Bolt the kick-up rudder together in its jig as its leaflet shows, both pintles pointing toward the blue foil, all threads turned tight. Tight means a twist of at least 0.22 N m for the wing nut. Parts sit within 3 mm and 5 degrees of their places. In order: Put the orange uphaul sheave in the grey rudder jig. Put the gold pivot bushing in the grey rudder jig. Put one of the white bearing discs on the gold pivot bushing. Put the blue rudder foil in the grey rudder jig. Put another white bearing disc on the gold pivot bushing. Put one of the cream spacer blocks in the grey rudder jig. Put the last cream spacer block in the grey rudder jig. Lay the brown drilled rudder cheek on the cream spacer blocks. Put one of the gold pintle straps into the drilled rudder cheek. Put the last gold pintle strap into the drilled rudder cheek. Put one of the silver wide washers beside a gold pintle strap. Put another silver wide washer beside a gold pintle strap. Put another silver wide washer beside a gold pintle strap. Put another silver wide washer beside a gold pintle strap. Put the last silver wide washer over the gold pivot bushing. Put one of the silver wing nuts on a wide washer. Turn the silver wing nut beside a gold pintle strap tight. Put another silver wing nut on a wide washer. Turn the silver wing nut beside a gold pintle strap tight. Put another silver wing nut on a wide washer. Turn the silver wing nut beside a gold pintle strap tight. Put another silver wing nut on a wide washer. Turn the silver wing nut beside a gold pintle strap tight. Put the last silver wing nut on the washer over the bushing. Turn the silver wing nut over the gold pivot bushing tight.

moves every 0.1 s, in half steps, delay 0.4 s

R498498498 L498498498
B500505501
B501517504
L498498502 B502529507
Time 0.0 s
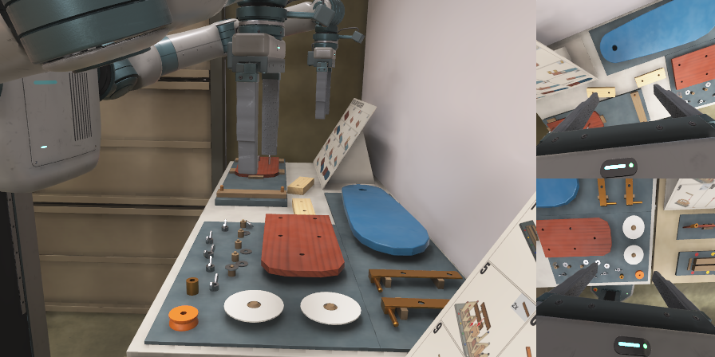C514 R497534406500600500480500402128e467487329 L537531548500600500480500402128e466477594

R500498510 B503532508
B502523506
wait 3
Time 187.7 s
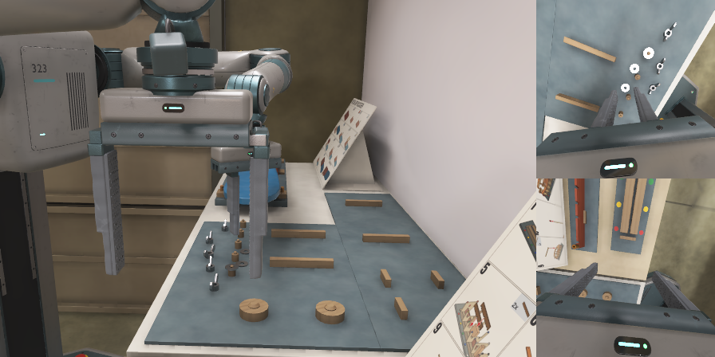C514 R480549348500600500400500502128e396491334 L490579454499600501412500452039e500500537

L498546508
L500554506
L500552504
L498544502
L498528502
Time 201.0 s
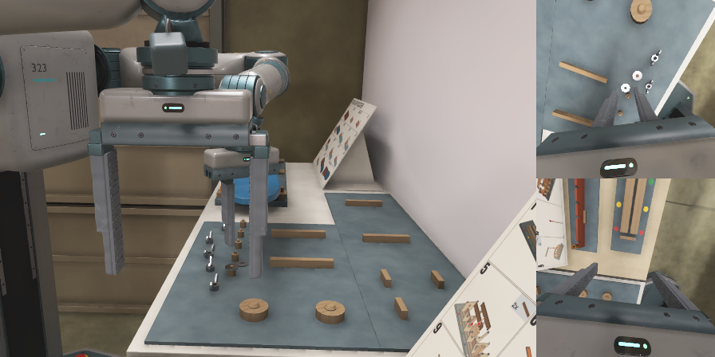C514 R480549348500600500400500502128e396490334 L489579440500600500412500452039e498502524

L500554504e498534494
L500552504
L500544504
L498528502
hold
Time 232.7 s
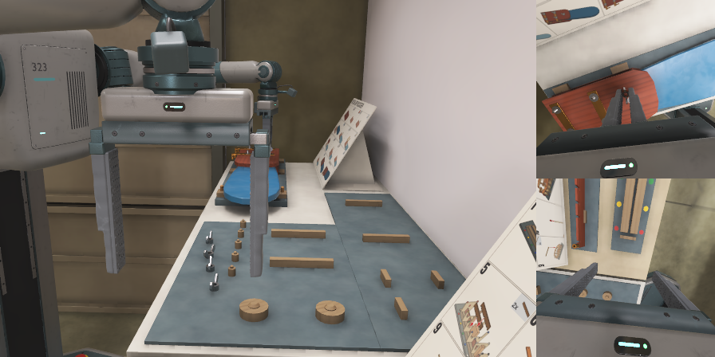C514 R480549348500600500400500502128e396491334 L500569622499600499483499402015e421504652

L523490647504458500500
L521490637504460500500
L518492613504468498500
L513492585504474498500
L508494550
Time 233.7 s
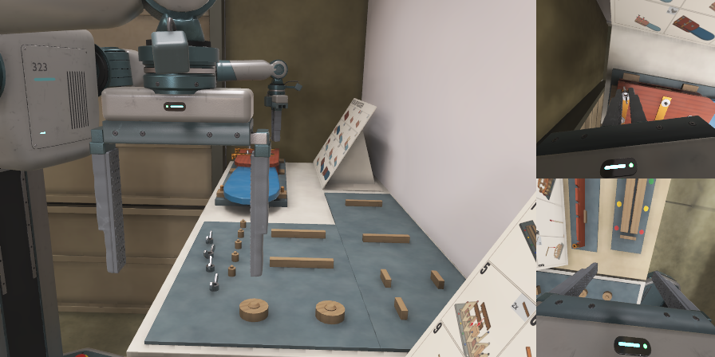C514 R480549349500600500400500502128e396491334 L508567670500600500531500405015e425503651

hold
hold
L498496496
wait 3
L498496498
hold
hold
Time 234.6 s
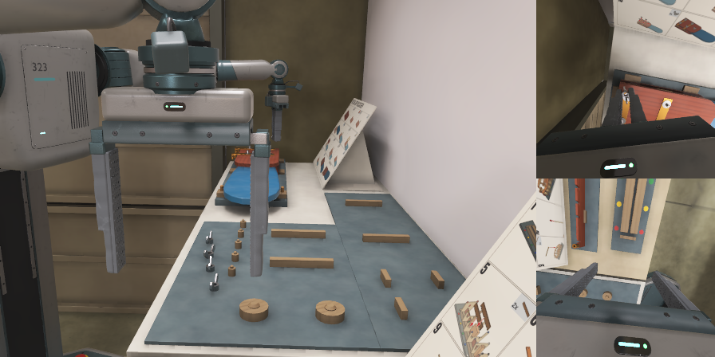C514 R480549348500600500400500502128e396491334 L508567671500600500531500405015e425503650

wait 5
L480498493
L466500487e470510507
L460506487e464512509
L466512489498500500500e470510507
L478516491e484508503
L488520496
L494522496
L496520498
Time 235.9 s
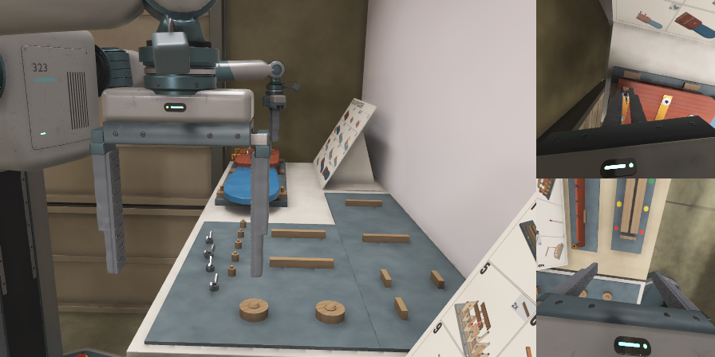C514 R480549348500600500400500502128e396491334 L505568669500600501531501405015e421504652

L496514498
L498506498500508500500
L498502498500544500500
L498498498500588500500
L498498498500626500500
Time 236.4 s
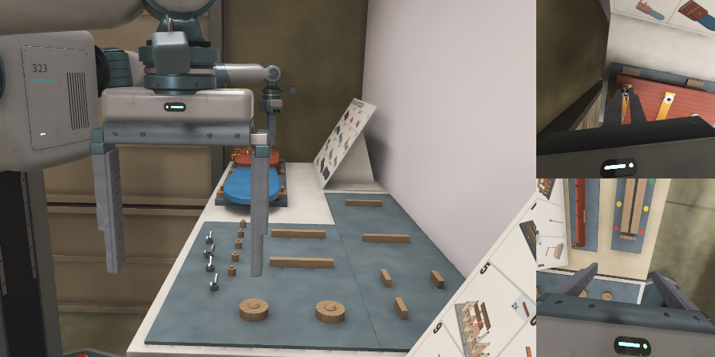C514 R480549348500600500400500502128e397491334 L503572669500600500531500405015e419505652

L498498498500644500500
L498498498500652500500
L498498498500646500500
L498498498500610500500
L498498498500566500500
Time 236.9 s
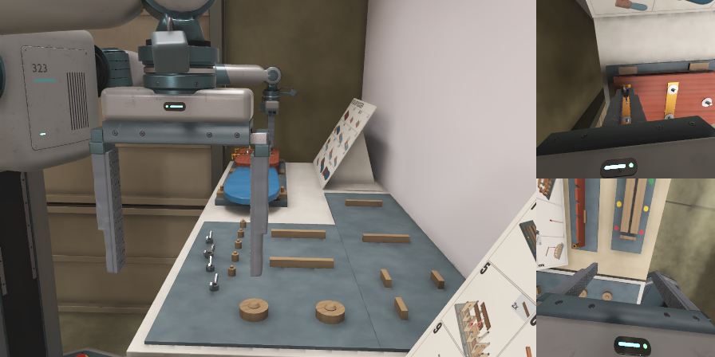C514 R480549348500600500400500502128e397491334 L502573669500600500498500400015e419504652

hold
hold
hold
hold
L498498498500500500528
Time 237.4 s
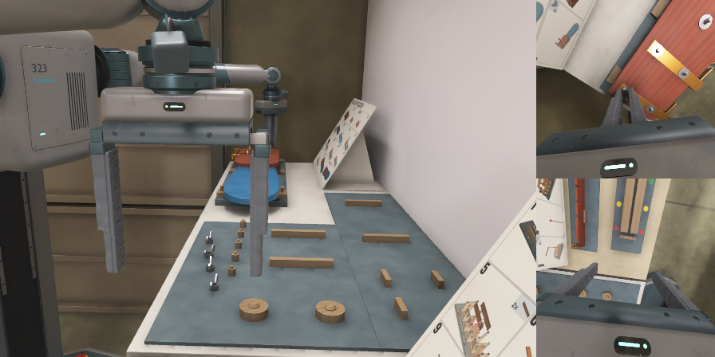C514 R480549348500600500400500502128e397491334 L502573669500600500425500434015e419504652

hold
hold
hold
L496496506
Re504500500 L495496534500496500500e506508498
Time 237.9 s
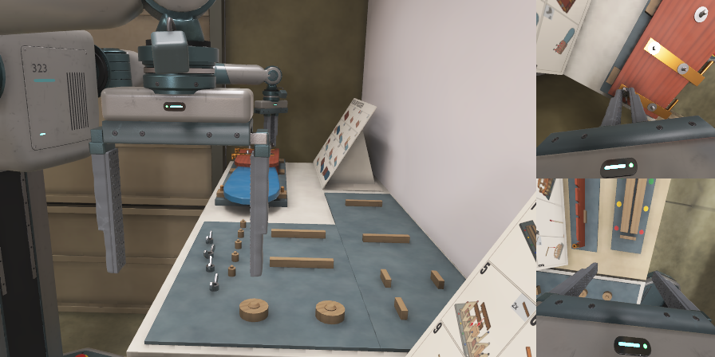C514 R480549348500600500400500502128e397491334 L502573668500600500422500438032e419504652

L494496562500492500500
L506496568500488500500
L520496557500486500500
L539496529502486498500
L550496508502484498500
L553498482502484498500
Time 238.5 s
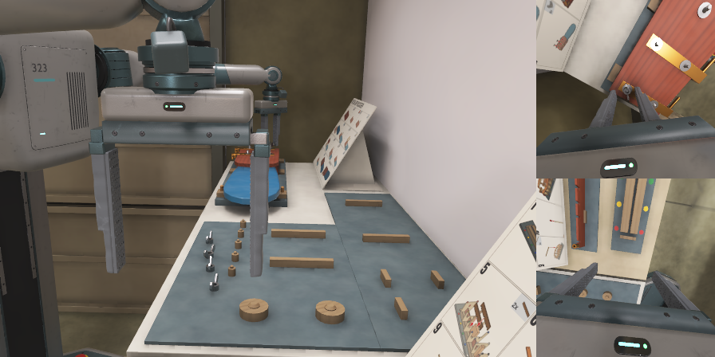C514 R480549348500600500400500502128e397491334 L502573672500600500423500437043e420504652

L549498462502484500500
L534498447502486500500
L516496441500486498500
L488496448500484498500
L465496461500484498500
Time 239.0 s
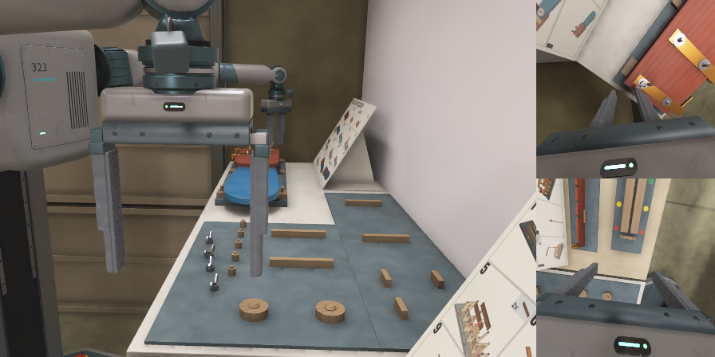C514 R480549348500600500400500502128e397491334 L508573678500600500429500430043e429503649

L447498480498484500500
L436498500498486500500
L435498524498486500500
L440498542500486500500
L456498554500484502500
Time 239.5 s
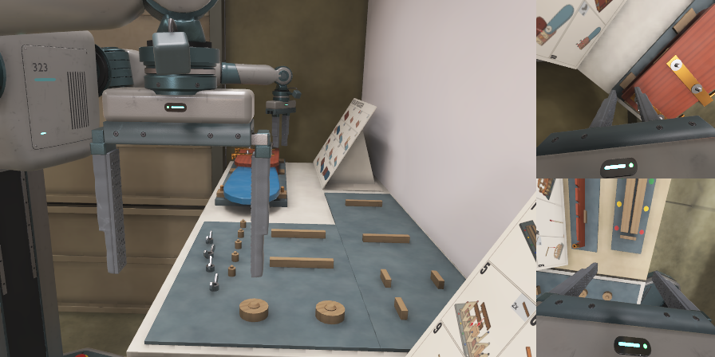C514 R480549349500600500400500502128e396491334 L511573670500600501436501423042e428503650

L478498557500484502500
L506498548500484500500
L529498537500486500500
L547498518502486500500
L558498498502486500500
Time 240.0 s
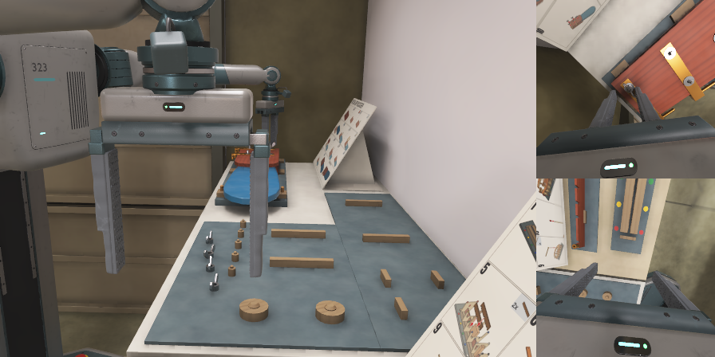C514 R480549348500600500400500502128e396491334 L501573673500600500444500417043e418504652

L557498476502486500500
L547498460502484500500
L530498449500484498500
L506496446500484498500
L478496455500486498500
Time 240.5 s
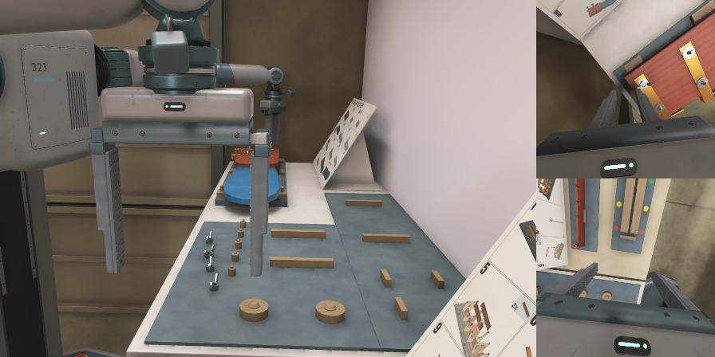C514 R480549348500600500400500502128e397491334 L504573680500600499452499412043e426503650

L455496466500486498500
L439496484500486500500e439510516
L430498503500484500500e435514518
L433498524498484500500
L443498540498484500500
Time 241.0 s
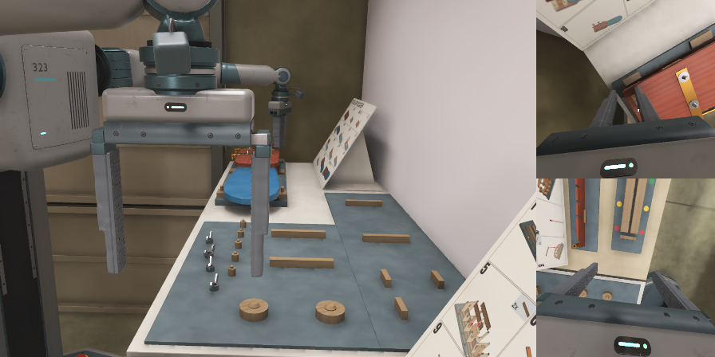C514 R480549349500600500400500502128e396491334 L511573672500600500461500408042e428503649

L464498549498486500500
L490498550500486502500
L516498543500486502500
L539498533502486500500
L556498514502486500500
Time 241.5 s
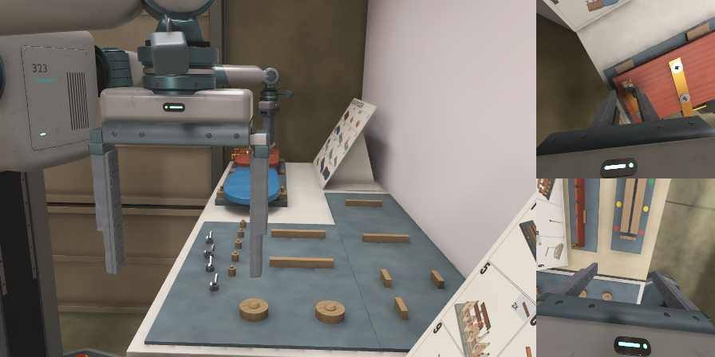C514 R480549348500600500400500502128e396491334 L500573672500600500471500404043e416505653

L562498496502486500500
L555498476502484500500
L543498460502484498500
L516498453502484498500
L492496450500486498500
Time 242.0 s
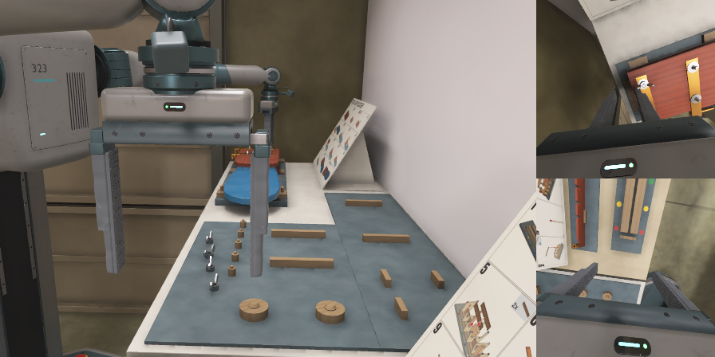C514 R480549348500600500400500502128e397491334 L501573680500600499479499402043e422504651

L466496455500486498500
L447496466498486500500
L433498484498484500500
L428498503498484500500e435512516
L433498524498484500500e450510512
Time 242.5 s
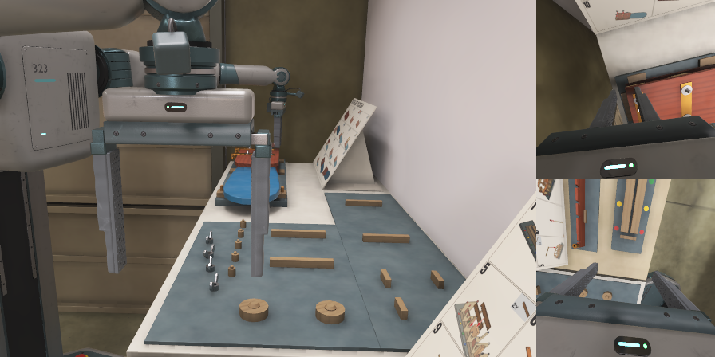C514 R480549349500600500400500502128e397491334 L509574674500600501490501401042e427504650

L449498538500486500500e466512507
L476498545500486502500
L502500548500486502500
L529500541500486502500
L547498532500484500500
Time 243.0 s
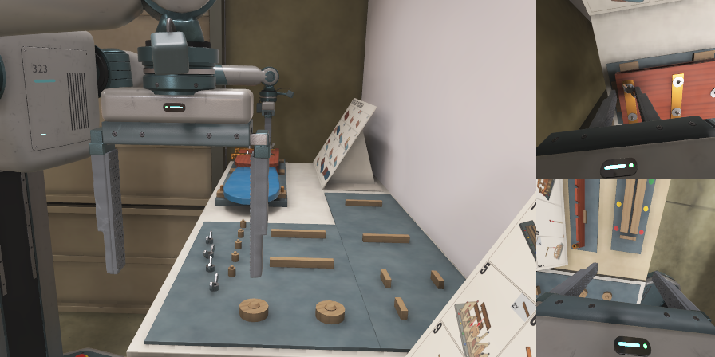C514 R480549348500600500400500502128e396491334 L499574671500600500500500400043e415505653

L558498512502484500500
L560498496502484498500
L551498474502486498500
L533498459502486498500
L506496450500486498500
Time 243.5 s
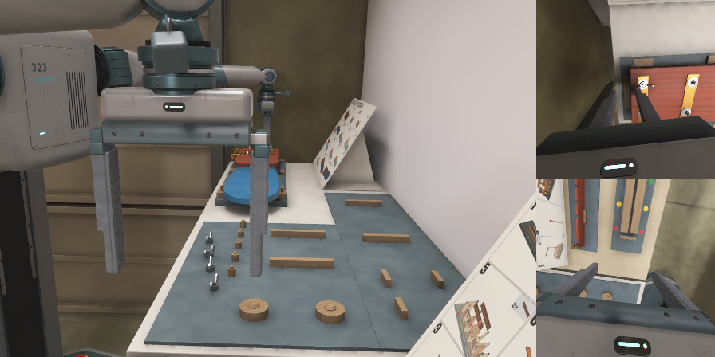C514 R480549348500600500400500502128e397491334 L499574679499600499509499400044e419505652

L482496447500484498500
L458496452500484500500
L443496462500486500500
L461496475498490500500
L487498482498494500500
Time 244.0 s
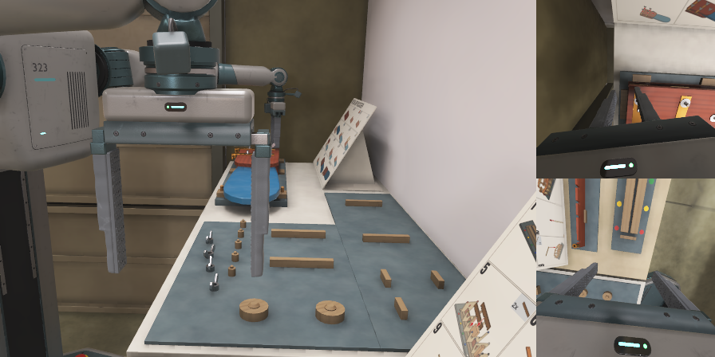C514 R480549349500600500400500502128e397491334 L507574676500600500519500402042e426504650

L506498488
hold
hold
L498496500500500500460
L496496500500500500460
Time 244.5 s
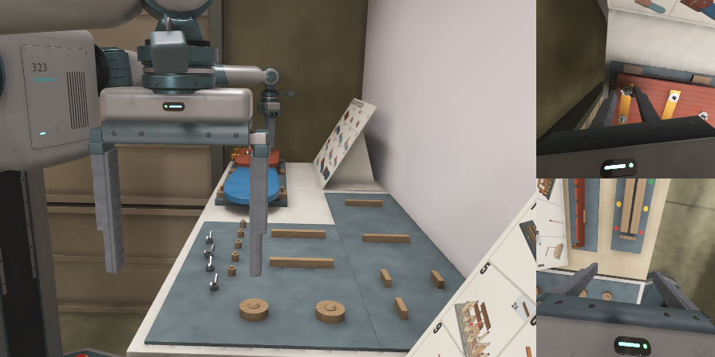C514 R480549348500600500400500502128e396491334 L501574669500600500527500404043e417505653

L496496498500500500472
hold
L498496498500508500500
L498496498500546500500
L498496498500590500500
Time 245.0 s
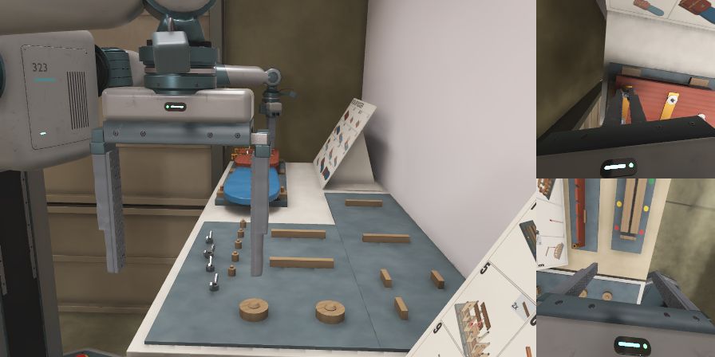C514 R480549349500600500400500502128e397491334 L502574669500600500527500404015e419504652

L498496498500628500500e504502496
L498496500500648500500
L498496500500654500500
L498496500500658500500
L498496500500658500500
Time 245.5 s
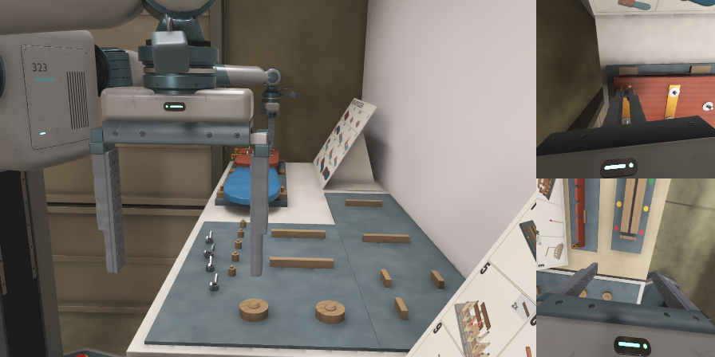C514 R480549348500600500400500502128e396491334 L502574668500600500502500400014e419504652

L498496500500660498500e502502498
L500496500500662498500
L500496500500656498500
L498496500500618498500
hold
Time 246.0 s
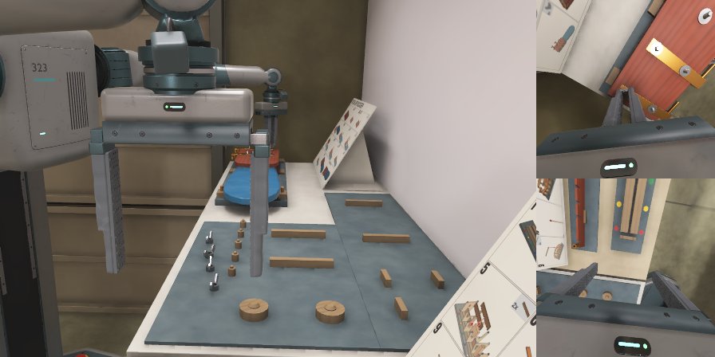C514 R480549348500600500400500502128e397491334 L502574668499600499418499443015e419504652

L498496500500538500500
hold
hold
hold
hold
